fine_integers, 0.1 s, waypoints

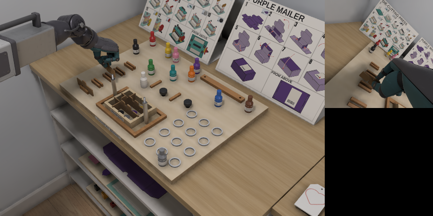R 645 372 88, 0 0 -100, 98 21 0, 0, tips 22 43 122, 21 58 122, 5 29 74, -9 31 82, -18 33 72. Base. Camera 372 -724 868, 30 68 -67, 91 -42 -3
64539,37186,8838,-19678,-24470,74,0,2154,4301,12164,2110,5796,12185,513,2879,7424,-876,3109,8158,-1822,3312,7217,0,0,0

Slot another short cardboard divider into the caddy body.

64838,36165,9920,-20875,-23503,143,53,2212,4645,12037,2092,5519,12164,513,2859,7487,-896,3119,8129,-1831,3305,7242,-37,24,0
